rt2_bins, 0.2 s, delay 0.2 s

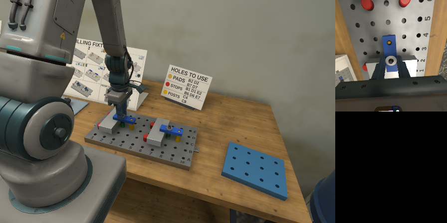R 413 7 92, 1 0 -100, -100 1 -1, 25. Base. Camera -131 -283 552, 80 15 -58, 25 -96 9

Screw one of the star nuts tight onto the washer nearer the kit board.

0 128 128 128 128 128 128 126 128 128 128
